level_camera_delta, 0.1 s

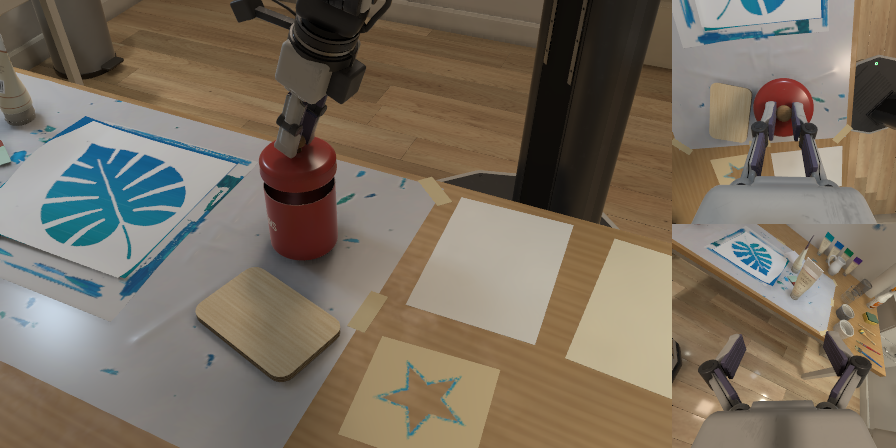R -348 360 1310, -26 46 -85, -91 -42 5, 96. L -62 446 660, -28 94 18, 56 1 83, 20. Camera 1364, -3 66 75, 100 4 0

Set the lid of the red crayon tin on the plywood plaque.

R500500500500500500500 L500489500500500500495
